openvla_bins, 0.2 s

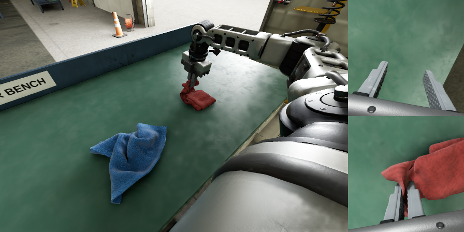R 74 -141 653, -9 61 78, 64 64 -42, 7. L -426 174 144, 0 70 71, 69 52 -50, 59. Base. Head -43 46. Camera 655, 0 -70 -72

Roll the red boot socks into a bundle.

128 125 125 128 128 128 9 128 128 128 128 128 128 136 128 128 128 128 128
